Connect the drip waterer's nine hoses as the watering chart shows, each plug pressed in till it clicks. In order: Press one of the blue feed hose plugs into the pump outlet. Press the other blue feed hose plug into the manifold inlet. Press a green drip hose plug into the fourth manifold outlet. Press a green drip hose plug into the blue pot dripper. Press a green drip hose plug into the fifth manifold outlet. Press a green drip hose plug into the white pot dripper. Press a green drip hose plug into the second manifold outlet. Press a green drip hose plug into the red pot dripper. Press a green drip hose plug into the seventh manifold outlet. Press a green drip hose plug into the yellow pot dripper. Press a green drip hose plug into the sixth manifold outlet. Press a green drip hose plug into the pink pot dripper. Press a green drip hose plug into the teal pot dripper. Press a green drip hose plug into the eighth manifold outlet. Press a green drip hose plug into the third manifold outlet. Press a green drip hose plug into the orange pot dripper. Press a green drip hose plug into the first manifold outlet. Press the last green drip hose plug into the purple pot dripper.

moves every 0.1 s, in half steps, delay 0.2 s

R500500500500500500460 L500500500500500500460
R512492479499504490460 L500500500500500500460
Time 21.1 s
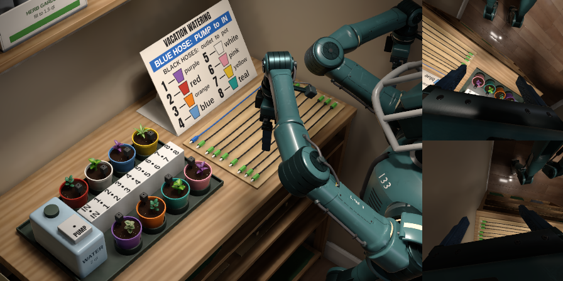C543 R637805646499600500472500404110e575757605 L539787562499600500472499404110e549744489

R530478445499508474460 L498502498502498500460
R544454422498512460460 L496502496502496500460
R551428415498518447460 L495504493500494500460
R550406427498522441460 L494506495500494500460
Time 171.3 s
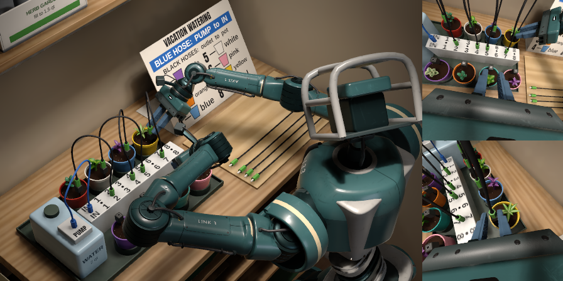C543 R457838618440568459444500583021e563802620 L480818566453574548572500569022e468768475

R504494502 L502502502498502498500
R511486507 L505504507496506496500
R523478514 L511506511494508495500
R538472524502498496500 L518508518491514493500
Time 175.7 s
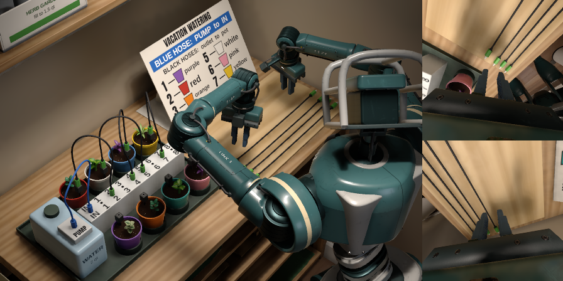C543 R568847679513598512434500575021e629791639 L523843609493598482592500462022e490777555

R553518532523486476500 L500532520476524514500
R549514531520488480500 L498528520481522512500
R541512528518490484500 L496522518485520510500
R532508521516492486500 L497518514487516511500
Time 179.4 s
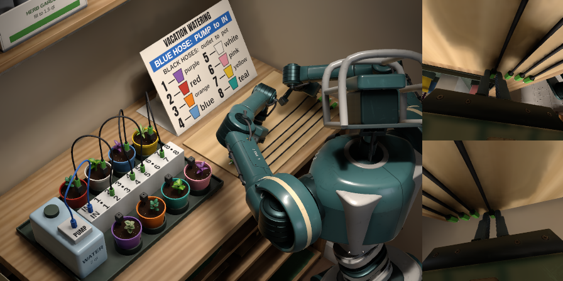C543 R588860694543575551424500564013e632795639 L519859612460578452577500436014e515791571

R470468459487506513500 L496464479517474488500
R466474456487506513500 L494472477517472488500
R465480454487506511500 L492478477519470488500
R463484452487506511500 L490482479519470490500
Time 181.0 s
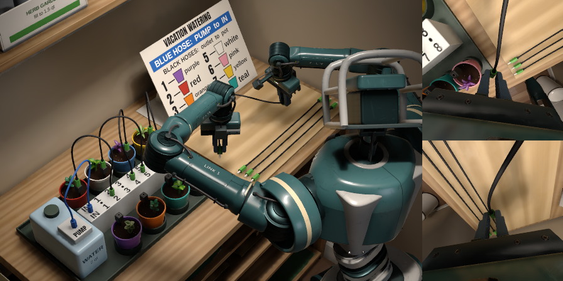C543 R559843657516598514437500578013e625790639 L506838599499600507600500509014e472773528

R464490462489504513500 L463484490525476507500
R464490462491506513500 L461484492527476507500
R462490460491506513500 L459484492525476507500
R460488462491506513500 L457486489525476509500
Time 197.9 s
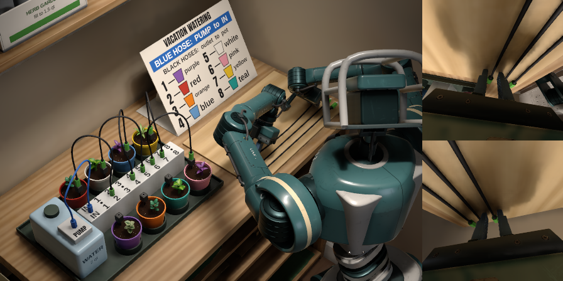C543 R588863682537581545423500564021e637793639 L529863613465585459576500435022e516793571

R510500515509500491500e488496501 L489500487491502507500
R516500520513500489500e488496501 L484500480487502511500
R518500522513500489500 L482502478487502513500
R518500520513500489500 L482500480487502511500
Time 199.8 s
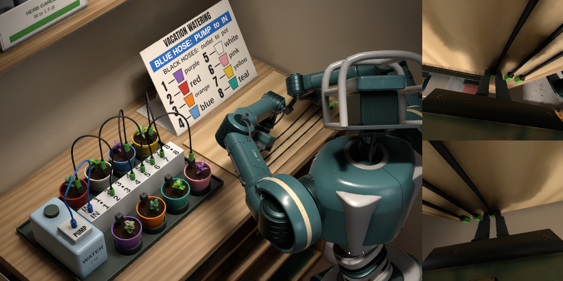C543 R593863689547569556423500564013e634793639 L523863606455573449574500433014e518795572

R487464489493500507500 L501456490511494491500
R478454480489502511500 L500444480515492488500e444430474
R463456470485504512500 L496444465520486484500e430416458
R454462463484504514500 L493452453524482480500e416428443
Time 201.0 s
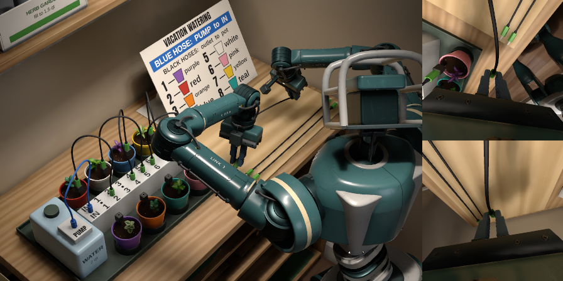C543 R566845667527592527428500570013e626786639 L519837584494599488591501458014e475769533

R440486457482504516500 L469470467532486487500
R438488457484504516500 L463472470532486487500
R438488459484504518500 L456472475531486489500
R438488459484502518500 L452474481533484491500
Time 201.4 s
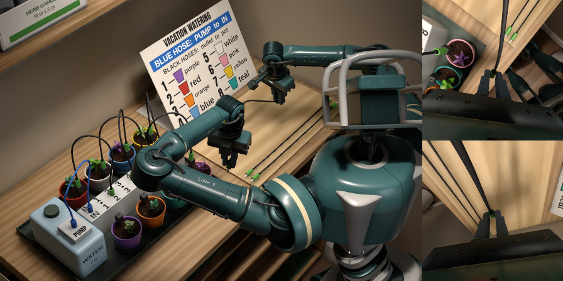C543 R553842657515598514431500572013e620786638 L512830576504599513595500469014e467771508

R438488459484504516500 L443478488533484491500
R436486461486504517500 L434482493533484491500
R436486463486504519500 L428484496533484493500
R438486463484504518500 L424484500533482495500
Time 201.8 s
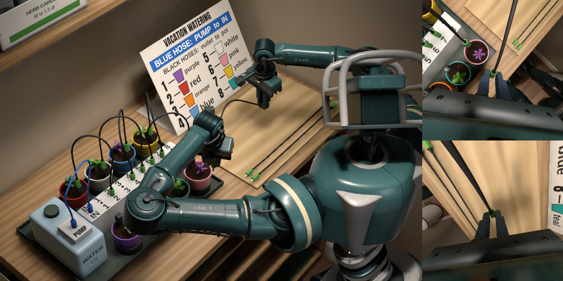C543 R537839647501600500433500574013e613788636 L498825573507591541598500482014e465779484

R440486463484506518500 L419484502532482497500
R441486466486506519500 L415486503532482497500
R445486468488506517500 L421492502528482499500
R449484472488506515500 L431500503524482501500
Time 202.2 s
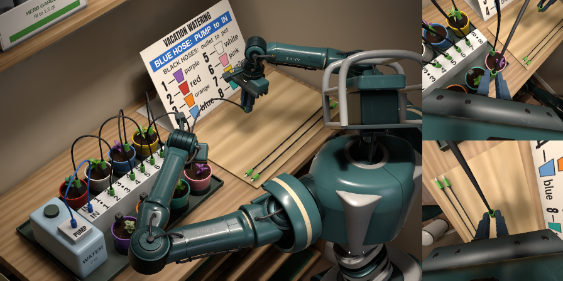C543 R526836640489599490436500577013e607789634 L483822573503579561600500494014e470787466

R452486477488506515500 L447512506518486500500
R458488479491506513500 L463520508512492499500
R469492485493504509500 L479520508508496501500
R481494490495504506500 L491516507
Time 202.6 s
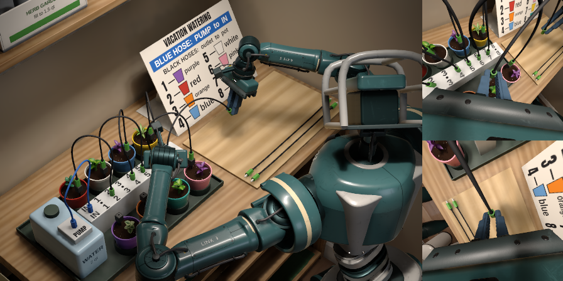C543 R515833634478596483439500579013e602790632 L470824574497570571600500504014e473790460

R490496495498502504500 L498510504
R496498500 L502506502
R498500500500500502500
hold
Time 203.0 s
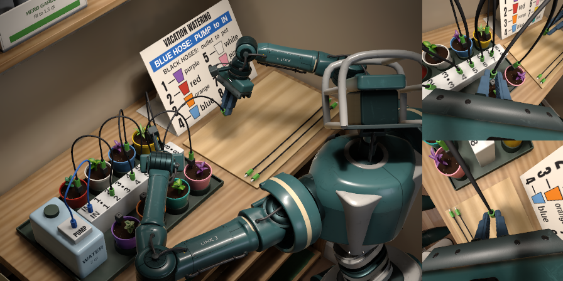C543 R512832633475595481441500580013e600790631 L469826575496569572600500505014e473790460

hold
hold
L510518499
L519536496
L515534496
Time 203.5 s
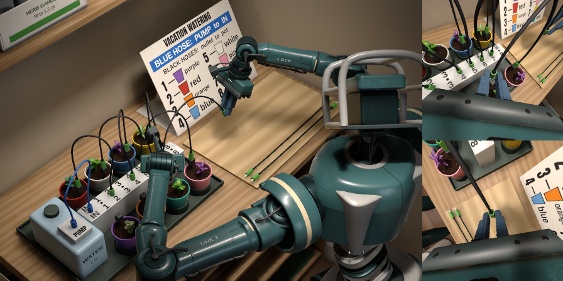C543 R512832633474595481441500580013e601791631 L470827575496569572600501505014e473790461

L504524498
L500518500
L500516500
L500516500
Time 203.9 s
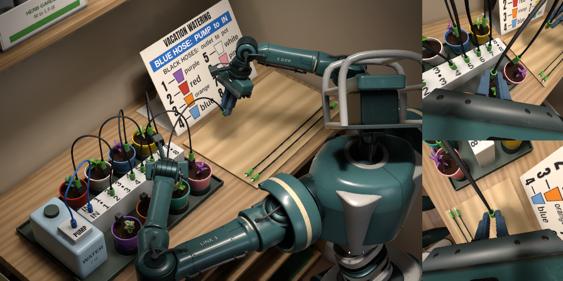C543 R512832633474595481441500580013e601791631 L472833575496569572600500505014e473791460

L500516498
L500522496
L500528496
L500532496
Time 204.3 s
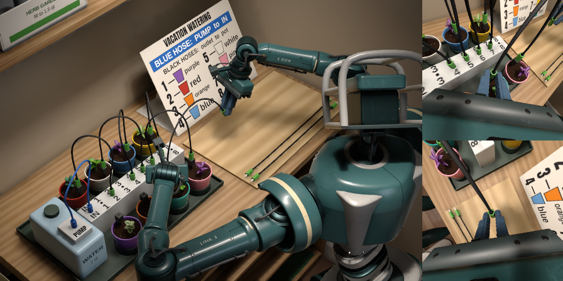C543 R512832633474595481441500580013e601791631 L472836574496568573600501505014e473791460

L500536496
L500530496
L500528496
L500518498
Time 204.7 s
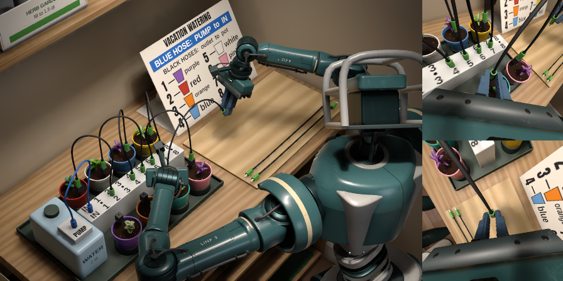C543 R513832632474595481441500580013e601791631 L472838574495566575600501505014e473792459

L500508500
L500506500
hold
hold
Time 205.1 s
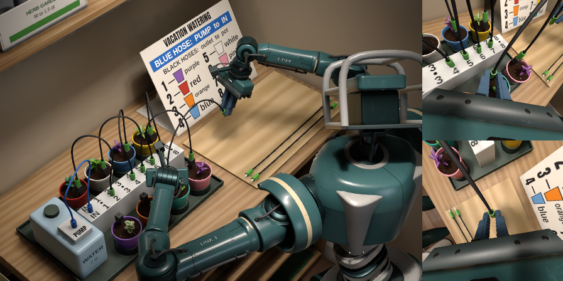C543 R512833633474595481441500580013e601791631 L472838575496568573600501505014e473792460

hold
L500500500500500500500
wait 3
L500500500500500500510
L500500500500500500508
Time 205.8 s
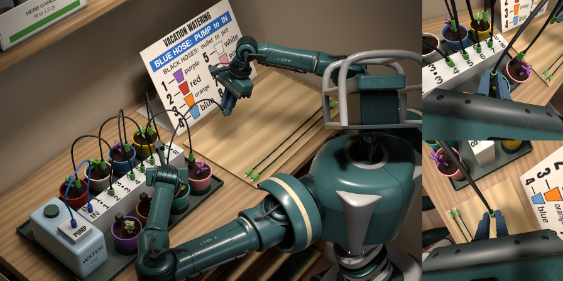C543 R512832633474595481441500580013e601791631 L472838575496568573600501505014e473792460

hold
hold
hold
L500500500498500500500
R498500500 L500500496498500498500
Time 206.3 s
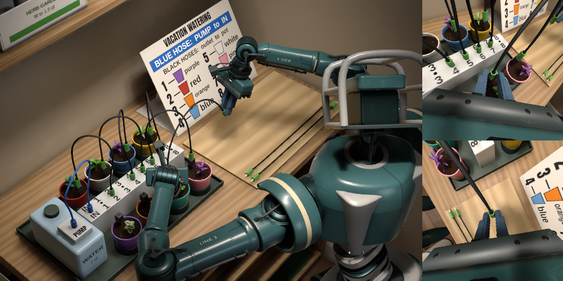C543 R512832633474595481441500580013e601791631 L472838575496568573600501505022e473792460

R492498495498502502500 L501488490
R485496490498502504500 L502474482
R471494485495502508500 L506452479
R458492479493504513500 L512434477502500500500
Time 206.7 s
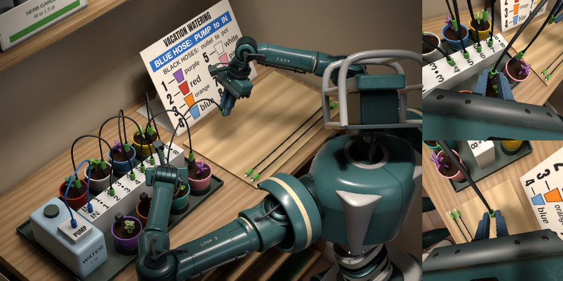C543 R511832632473594480441500581013e600791631 L472835572496569573600500505022e474792458

R447490472490504517500 L520418484506502501500
R439488467488504519500 L529408495510502501500
R433488465488504519500 L532404503510502499500
R431490467488504521500 L533404508510502499500
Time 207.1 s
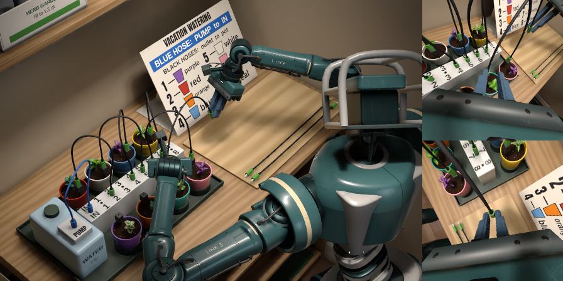C543 R499830626462589474444500583013e594792627 L477817569496565576600500504022e477792453

R426488460488502521500 L533410514510502501500
R421488449488504519500 L532418519510502501500
R423494448490504517500 L526434523510504499500
R433500451493502513500 L520452524508504499500
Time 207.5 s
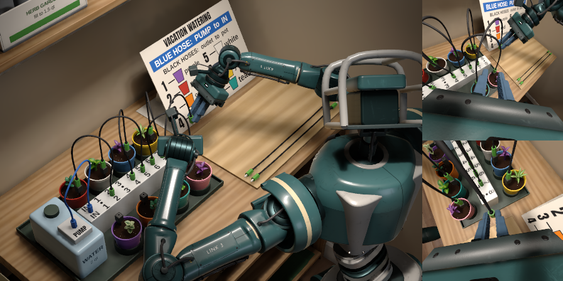C543 R483827616449579467446500584013e585794620 L484797572497559580600500503022e474789458

R448510462495502510500 L516468524506502499500
R463518474 L512476519506502501500
R478520484 L508484515
R489518491500500502500 L505490509
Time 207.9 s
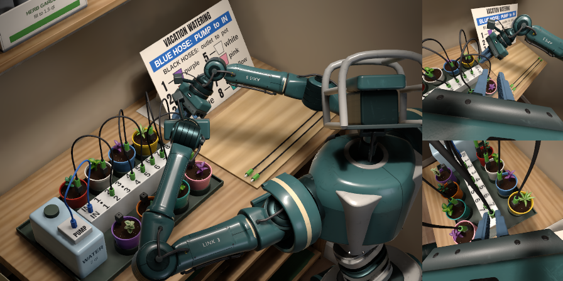C543 R472829607443574464447500585013e576796612 L487789577499555583600500501022e472786463

R496512498 L503496506
R498506500 L502498504
R498502500
hold
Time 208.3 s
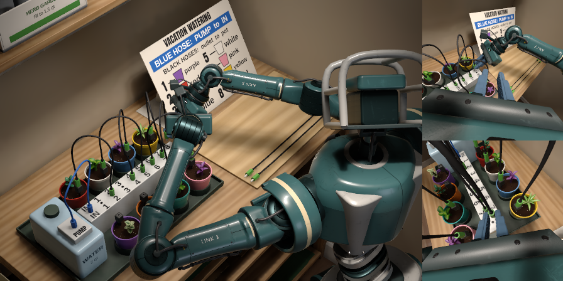C543 R470832606442573464447500585013e575797610 L488788578499555584600500501022e471785465

hold
hold
R512518497
R523532494
R519532496
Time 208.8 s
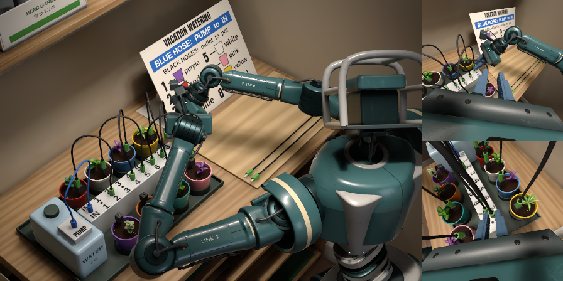C543 R470832606442573464447500585013e576798611 L488788578499555584600500501022e471785465

R508524497
R502518498
R500516500
R500516502
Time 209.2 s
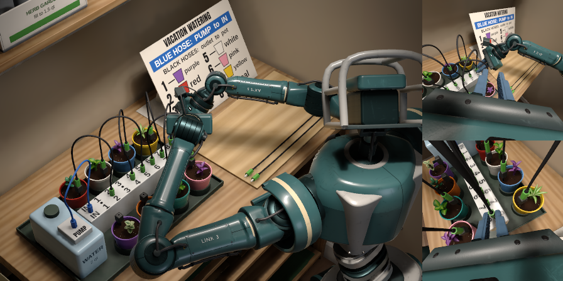C543 R473839605442573464447500585013e580803614 L488788578499555584600500501022e471786465

R500516502
R502520500500500498500
R504526500
R504530500
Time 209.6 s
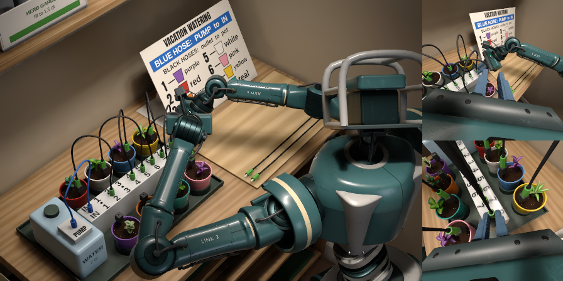C543 R473841605442573464447500585013e580804614 L488788578499555584600500501022e471785465

R506534503
R504530502
R504524500
R502514500
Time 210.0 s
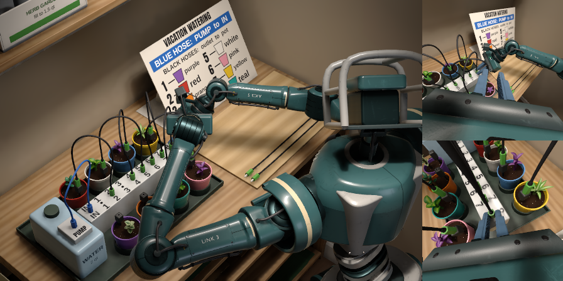C543 R473843605440572464447499585013e580806614 L488788578499555584600500501022e471785465

R502504498
R502502498
hold
hold
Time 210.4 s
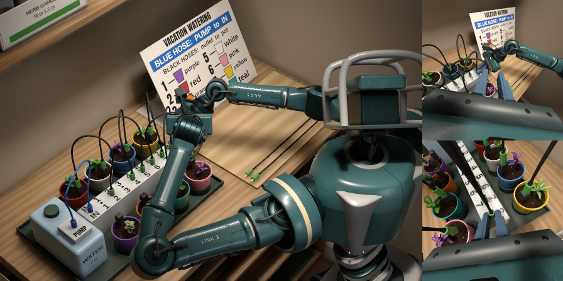C543 R473843605442573464447500585013e580805614 L488788578499555584600500501022e471786465

hold
R500500500500500500500
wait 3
R500500500500500500510
R500500500500500500508
hold
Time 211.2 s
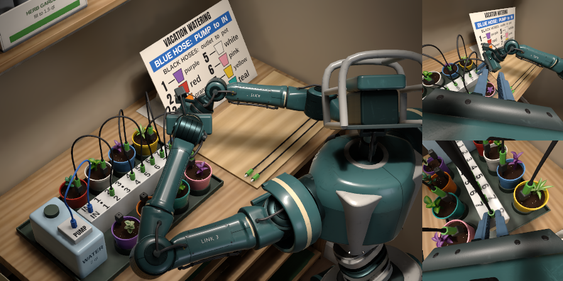C543 R473843605442573464447500585013e580805614 L488788578499555584600500501022e471786465

hold
hold
R502498500
R504496500500500498500 L504500498500502500500
R512486505502500496500 L512504497496504500500
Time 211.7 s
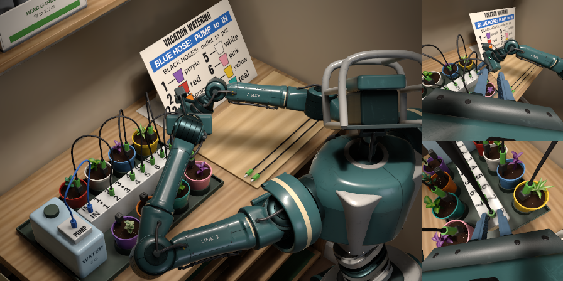C543 R473843605442573464447500585021e580805614 L488788578499555584600500501022e471786465

R521474510502500496500 L521506496492504499500
R538462520505500492500 L532512497488508501500
R557456530508502485500 L542518498484510500500
R571458536512502477500 L544522499482512500500
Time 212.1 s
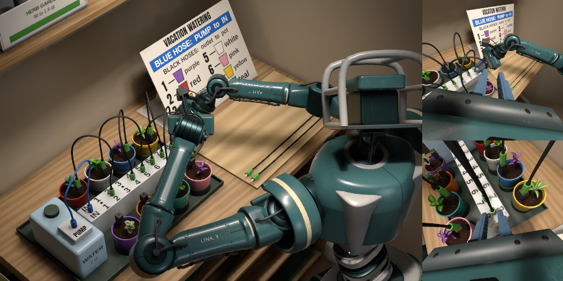C543 R477839607444575465447500585021e584801618 L491789578502558581600500498022e470784467

R579468536517502470500 L544524501482512502500
R579476534518502466500 L538528502482512502500
R575480532518504466500 L534528504482512502500
R571482530518504466500 L530528505484512502500
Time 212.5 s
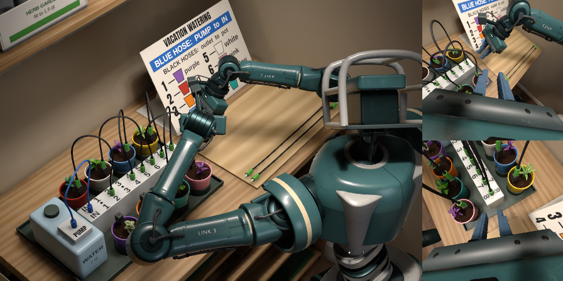C543 R492831615458588476449500586021e591791625 L501794578508568573599500489022e467782475

R569484527518504466500 L527528507484510502500
R568484525518502466500 L525528509484510502500
R566482527518502466500 L523528510483510504500
R566480527518504466500 L521530510483510504500
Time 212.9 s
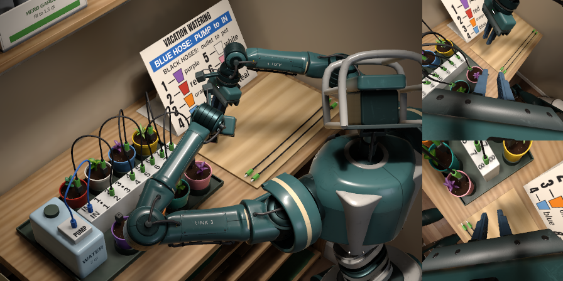C543 R510827622484598491451500587021e593783626 L508801579513578561598500480022e466779484

R566480525518506466500 L519530508485510504500
R558480520515504469500 L517524508488508503500
R545484515511504475500 L514518505490506503500
R527490509506502485500 L508512503494504501500e503488514
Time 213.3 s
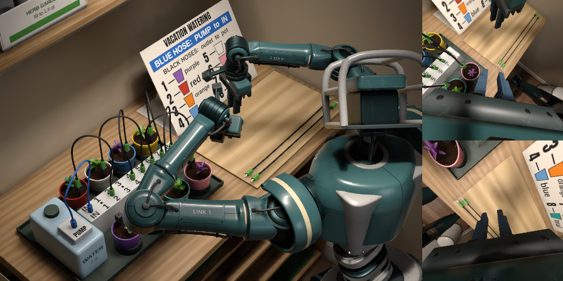C543 R524822628508600505454500589021e594776626 L512807581514585551596500473022e465777493

Le502492502
hold
hold
hold
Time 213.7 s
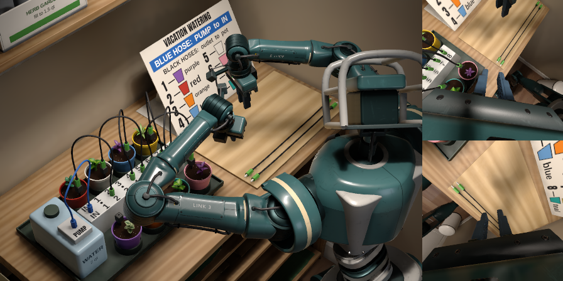C543 R527821629515599507455500589021e594775625 L513808582515587548596500471022e465776495

hold
hold
R500496500 L500496500
R500494500 L500494502
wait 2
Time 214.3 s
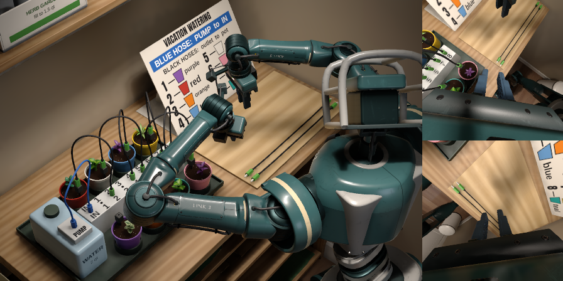C543 R527820629515599507455500589021e594775625 L513808582515587548596500471022e465776495

hold
R517498510505496492500e508484501 L506512503494504503500
R538498520510492485500e514468501 L513526507487508505500
R553496530512490479500e518460500 L521538514481512506500
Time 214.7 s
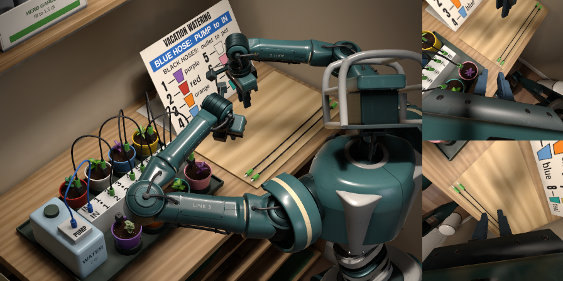C543 R528820630517598509454500589021e594773625 L514808582514588546595500470022e465775496

R563494535515488473500e517456496 L522544516477512508500
R568492539517488470500e517452492 L524548517475512509500
R570494546517490470500e517456492 L524550519475510511500
R575500552517490472500e526472501 L524554521472510513500
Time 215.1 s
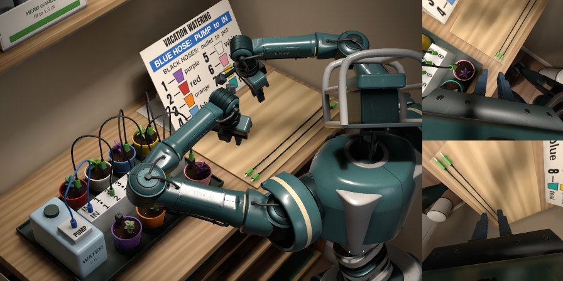C543 R542819638534591522446499584021e599764625 L518818585513595530592500462022e466774510

R579510555517490476500e537488514 L524556523470510515500
R578526557514490481500e546500523 L526556525470510515500
R576540556509490489500e552506526 L524552525472510515500
R575552554505492494500 L522550522472508515500
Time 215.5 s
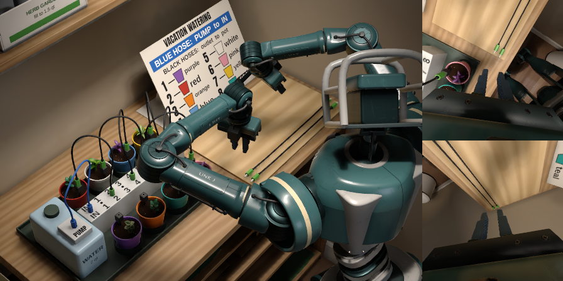C543 R560823651548580537439499579021e606760627 L524831591502600504589500454022e472773530

R571556552500492498500 L522546522472508515500
R569558552498492500500 L520544522474508515500
R569560552498492502500e568530525 L518542524476508516500
R569560550498490504500e570536523 L517538526476510516500
